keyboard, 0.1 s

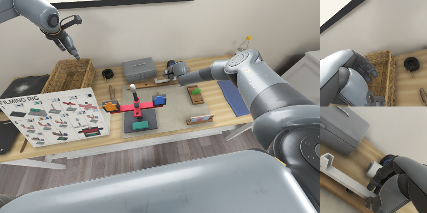R 77 639 644, -2 100 6, -15 -6 99, 12, tips 16 29 123, 24 58 124, 6 57 124, -13 40 60. L -405 342 508, 0 100 0, 64 0 -77, 40, tips 17 -18 123, 26 -75 124, 6 -75 125, -13 -40 67. Base. Head -10 58. Camera 701, 0 85 53, 100 0 0

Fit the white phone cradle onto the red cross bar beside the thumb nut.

R> d1 r11 x12 ring 0 1 -2 L> x1
